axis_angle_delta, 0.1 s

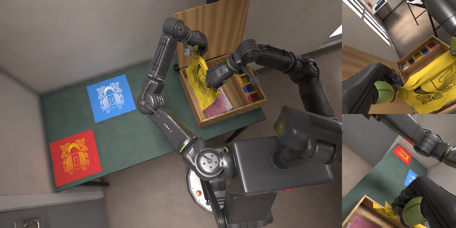R 362 128 348, 2 -1 -100, -23 97 -1, 0, tips 15 39 122, 21 46 124, 4 44 124, -13 47 121, -28 49 110. L 539 172 351, 0 1 -100, -20 98 1, 0, tips 16 -61 117, 21 -65 124, 4 -56 123, -12 -60 122, -28 -62 109. Base. Camera -19 337 1194, 32 -1 -95, -13 -99 -3

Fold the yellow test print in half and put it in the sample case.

right position: 0.1 -0.3 0.0; rotation: 0.94 0.34 0.08 0.2; thumb: 0.4 2.6 -1.3; index: -0.3 -1.8 -0.9; middle: 0.1 -0.7 -0.4; little: 0.0 0.0 0.0
left position: 0.1 -0.3 0.0; rotation: 0.99 0.11 -0.03 0.2; thumb: 0.3 -1.4 -0.9; index: -0.1 1.5 -0.5; middle: 0.1 0.3 -0.2; ring: 0.0 -0.1 0.0; little: 0.0 0.0 0.0
base: 0.0 -0.1 0.0
